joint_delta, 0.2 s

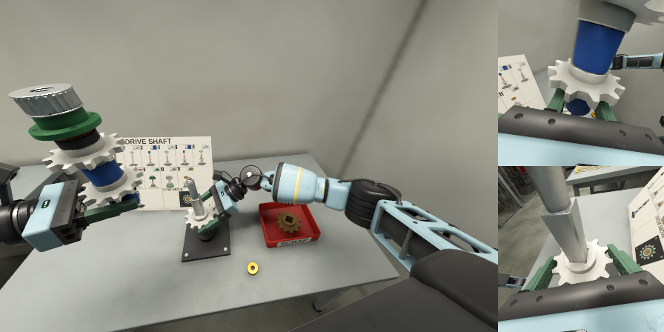R joints 88 26 -79 81 -58 46 -70, 525 36 872, -9 88 -47, 99 11 1, 95. L joints 81 67 -57 120 -41 32 -61, 469 141 1073, 24 -96 -16, -97 -24 0, 44. Torso joints 417. Base. Head -17 40. Camera 190 -25 1334, 73 -23 -64, -29 -96 0

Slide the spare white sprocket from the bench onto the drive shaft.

R458479506451499501445490 L499501502500502500499490 B500500500
